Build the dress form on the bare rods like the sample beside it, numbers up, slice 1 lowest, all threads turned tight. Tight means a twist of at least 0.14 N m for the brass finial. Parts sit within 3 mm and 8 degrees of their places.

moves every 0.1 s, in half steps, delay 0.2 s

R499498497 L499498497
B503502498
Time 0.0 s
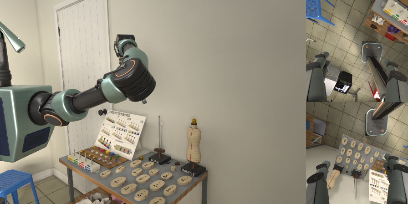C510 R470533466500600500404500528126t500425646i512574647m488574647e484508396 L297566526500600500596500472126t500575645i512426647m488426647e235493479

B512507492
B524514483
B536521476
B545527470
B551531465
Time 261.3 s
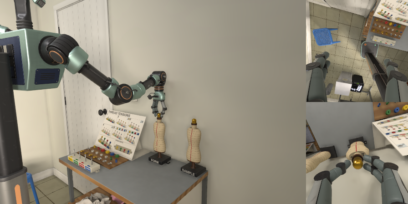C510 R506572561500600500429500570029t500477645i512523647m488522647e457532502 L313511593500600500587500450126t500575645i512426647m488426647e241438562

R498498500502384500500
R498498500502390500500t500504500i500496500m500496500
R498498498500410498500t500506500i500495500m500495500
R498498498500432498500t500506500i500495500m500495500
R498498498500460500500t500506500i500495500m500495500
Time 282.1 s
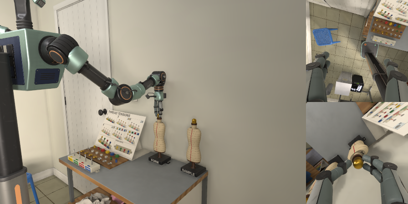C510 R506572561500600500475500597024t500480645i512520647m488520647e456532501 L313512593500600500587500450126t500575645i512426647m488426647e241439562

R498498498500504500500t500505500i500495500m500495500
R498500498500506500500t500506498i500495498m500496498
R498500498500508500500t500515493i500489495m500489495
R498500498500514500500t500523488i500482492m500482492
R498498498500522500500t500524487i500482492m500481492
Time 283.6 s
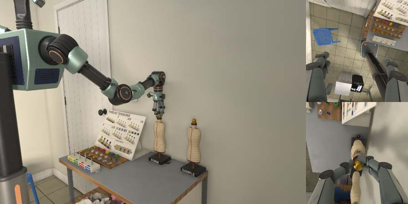C510 R505572562500600500557500582011t500486645i512509644m488518647e456532502 L312512593500600500587500450126t500575645i512426647m488426647e241438562

Ri500496498m500474489
hold
hold
R507496493500518500500
R507496493500544500500
R507496493500546498500
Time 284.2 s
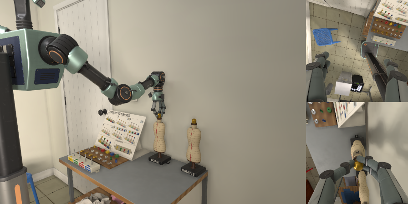C510 R504572562499600500568501573010t500486645i512507644m488518647e456533502 L313512593500600500587500450126t500575645i512426647m488426647e241439562

Ri500498499m500473488
R508496491500508500500
Ri500501500
Rt500521489m500474489
Rt500510496i500500499m500486496
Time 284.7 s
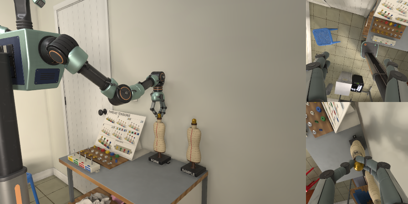C510 R504572562500600500584500555009t500487644i512505643m488520647e456533502 L313512593500600500587500450126t500575645i512426647m488426647e241439562

Rt500499500i500500499m500500501
Rt500498500i500502500m500501500
R508496491t500497499i500503500m500502499
Rt500497499i500505500m500503499
Rt500491500i500516502m500508499
Rt500491501i500522503
R506496491t500493501i500523503m500502500
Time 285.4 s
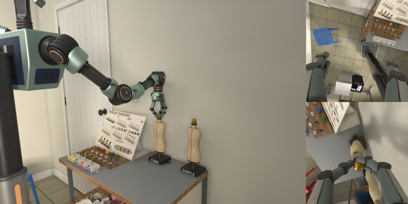C510 R505572562499600500584501554016t500482644i512507643m488523647e456532502 L313512593500600500587500450126t500575645i512426647m488426647e241439562

Rt500496501i500513502
Rt500497501i500503501m500499500
Rt500489500i500507500m500508500
R498496500t500487500i500508500m500511500
R498492498t500490500
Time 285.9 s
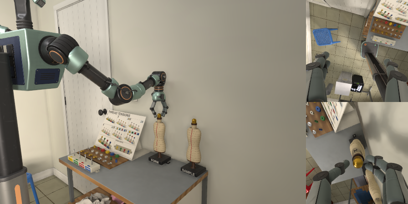C510 R506572561500600500584500554039t500473646i512530647m488527647e456532501 L313511593500600500587500450126t500575645i512426647m488426647e241439562

R498488498
R501482496
R500476498
R494474489505500497500
R481476477512500490500
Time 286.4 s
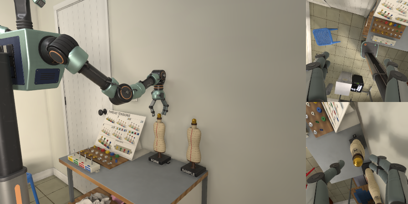C510 R506569561500600500584500554060t500461646i512537647m488538647e457532502 L313511593500600500587500450126t500575645i512426647m488426647e241439562

R462480459516500486500
R444484443517500484500
R432488432515500484500
R423490427515500484500
R417490426512500486500
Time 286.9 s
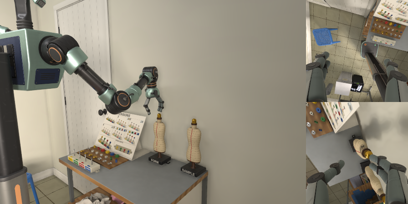C510 R497564553511599511583485553060t500461646i512537647m488538647e455540486 L313512593500600500587500450126t500575645i512426647m488426647e241439562

R418490430510500487500
R430492442507500491500
R462496470
R489498490
hold
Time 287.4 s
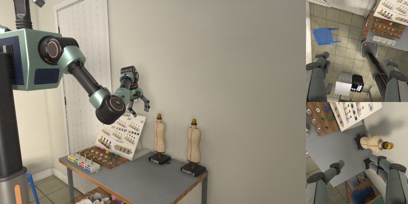C510 R478562536523595521580469551060t500461646i512537647m488538647e454542455 L313511593500600500587500450126t500575645i512426647m488426647e241438562

hold
hold
hold
R499498494
R501500496
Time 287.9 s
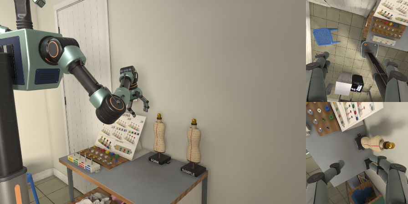C510 R478562536522595520581470551060t500461646i512537647m488538647e454541453 L313512593500600500587500450126t500575645i512426647m488426647e241438562

hold
hold
hold
hold
hold
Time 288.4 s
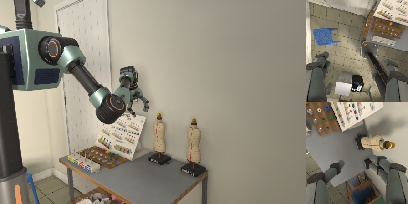C510 R478562536522595521581470551060t500461646i512537647m488538647e454541453 L313512593500600500587500450126t500575645i512426647m488426647e241438562

hold
hold
hold
hold
hold
hold
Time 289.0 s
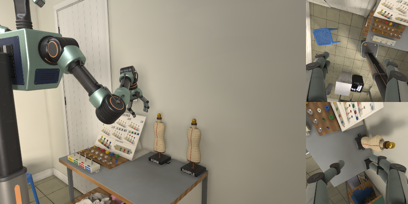C510 R478562536522595521581470551060t500461646i512537647m488538647e454541453 L313511593500600500587500450126t500575645i512426647m488426647e241438562

hold
hold
hold
hold
hold
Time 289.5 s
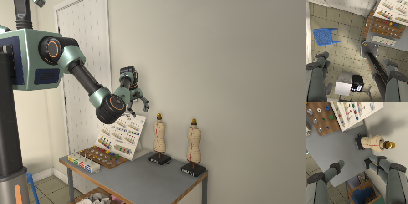C510 R478562536522595521581470551060t500461646i512537647m488538647e454541453 L313512593500600500587500450126t500575645i512426647m488426647e241438562

done
